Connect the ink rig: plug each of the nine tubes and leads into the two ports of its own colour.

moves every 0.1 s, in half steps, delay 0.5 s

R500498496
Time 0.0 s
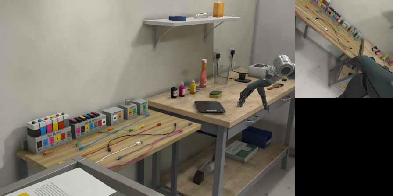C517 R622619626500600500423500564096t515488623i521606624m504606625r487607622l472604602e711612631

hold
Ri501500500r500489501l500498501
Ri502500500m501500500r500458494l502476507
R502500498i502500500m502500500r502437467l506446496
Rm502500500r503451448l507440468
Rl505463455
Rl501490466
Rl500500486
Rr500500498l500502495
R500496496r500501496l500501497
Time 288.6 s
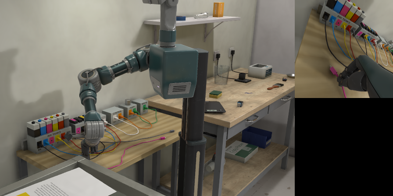C517 R437680595497600503465496594000t513541626i523545624m506549626r490543556l478542551e435603643

Rt503514496i499500500m500496497r500500502l500499501
Rt502500498i501508501m501506498r500499504l501497503
Rt502489499i500517502m501516501r500498508l501498507
Rt501486499i501518502m500514500r500499505l501499505
Rt502485499i500518500
Rt501488499i500514498m500504499r500500502l500500502
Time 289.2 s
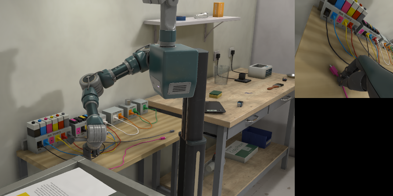C517 R437682595497600503465496594000t513541626i524545624m506549626r490543556l478542551e436605643

R500502502t501491499i500510498m500501499
Rt500495500m501500500r500500502l500500502
R502492500t500497501i500502500m500499500
R502482500t500496501i500506501r500499501e498500504
R498468498t501512498i500499501m499495498r500499499l501500499e494496506
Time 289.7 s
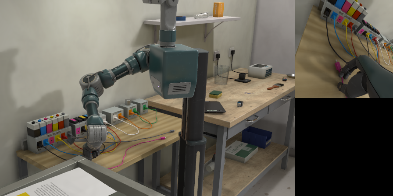C517 R438682595497600503465496594019t515530624i523563625m506564625r490541563l479539557e436605643

R496460498t502524494i499491499m499490496r500500497l501500497
R496462496t499501501i500499501m500501501r500500501l501500500
R498470496t499494503i501499501e492474497
R500484498i501499501l500500502e496480494
hold
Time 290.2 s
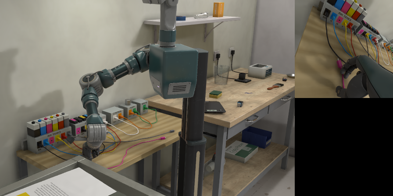C517 R437680595497600503465496594031t515523624i523573624m506565625r490541566l478539559e435604644

R502500500t500505499i500499500m500498499
Rt499500500i500498500m501500500
R502498500t500499500m500501500
R500492502500506502500
R498486504500514502500e496484496
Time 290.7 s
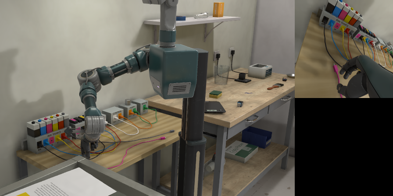C517 R436672594497600503465496594021t515529624i524567625m506564625r490540566l479539559e434600644

R495480508500522502500e492474499
R493476513500532504500e490470501
R491482517500542504500e490468501
R487492519500550506500e492468501
R485500519500554506500e494472498
R487508519500554506500e494486506
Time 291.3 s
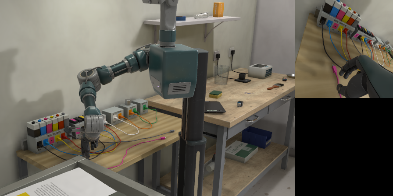C517 R435670595496600504474495596021t515529624i524564625m506565625r490540566l479539560e433597644

R489520515500546504500e499508508
R493532513502536504500
R498534506502524502500
R502530502500512502500
R502518500
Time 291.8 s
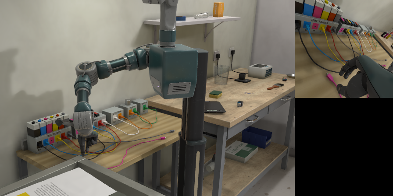C517 R432668600493600506514495599021t515529624i524564625m506565625r490540566l479539560e431590645

hold
R502500500500500500500
hold
Rt500502500i500499500m500498500
R498506500t500505499m500498499r500500499
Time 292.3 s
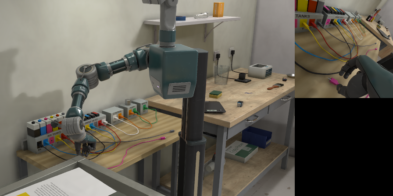C517 R430676602492599509538495592021t515529624i524564625m506565625r490540566l479539560e432595645

R494516504500502500500t500501500m500499500r501500500
R496522504t500504499i499498499m500498499r500500499
R498522502t500499500i500499500m500500501r500500501
R502518500t500503500i500499500m500499500r500500499
R502514500t501508498i500497500m500496499r500500497l500500497e506516498
Rt500498501i500501501m500501500r499500500l501500500e504514500
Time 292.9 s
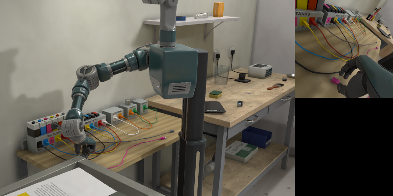C517 R429678603492599509539495592016t515532624i524563625m506563625r490540566l479539560e432596645

R502502500m500502501r500500501l500500501
Rt499494501r500500502
Rt499495501
Rt500500501i500496500m500499501
Rt500503500i500494499m500496500
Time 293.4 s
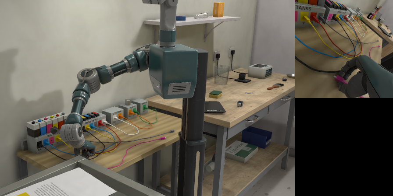C517 R429682603492599509539495592010t516536623i524561625m506561624r490540564l479539558e433599645

Rt500504500i500493499m500495500
Rt500505500i500494500m500495500
Rt500499500i500501500m500495500
Rt500499500i500501500m500495500
Rt500505499i499496499m500498499
Rt502518494i498490497m500494497r500500498l501500498
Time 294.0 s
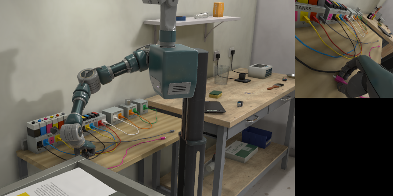C517 R429682603492599509539495592011t515534624i524559625m506560625r490540566l478539560e433599645

Rt503528489i497486495m499490494r500500497
Rt504531486i497484493m499487493r500500497l501500497
R502502500r500500497
Rr500500497l501500497
Rr500500497
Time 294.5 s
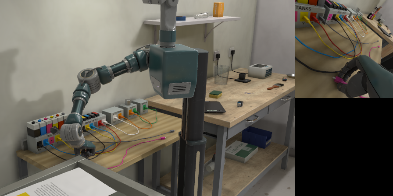C517 R429682603492599509539495592007t515534625i524557626m506556625r490540566l478539560e433599645

hold
R502500500r500501497l500500498
R502492500
R502480500
R502472500r500501498l500501498
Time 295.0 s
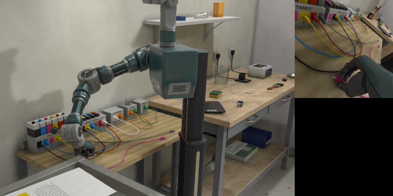C517 R429682603492599509539495592004t515537624i525556626m506556625r490540561l479539555e433599645

R502472500
R502480500
Rm499487493r499501499l500501499
hold
hold
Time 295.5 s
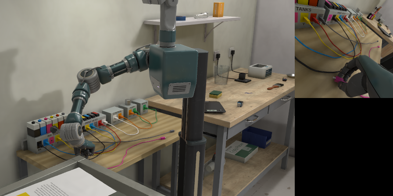C517 R429679603492599509539495592004t515537624i525556626m506556625r490541558l479539553e432597646

R500492502500502500500
R492484505500504500500
R477478514500510500500
R460474525500516500500
R441470537500522498500
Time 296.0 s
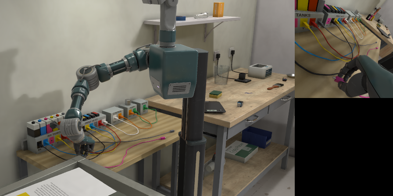C517 R428676603492599509539495592004t515537624i525556626m505555625r490542556l478541551e432596646

R427472546500526498500
R418478552500530498500
R418486558498534500500
R441498569498534500500
R468508577500528500500e490498553
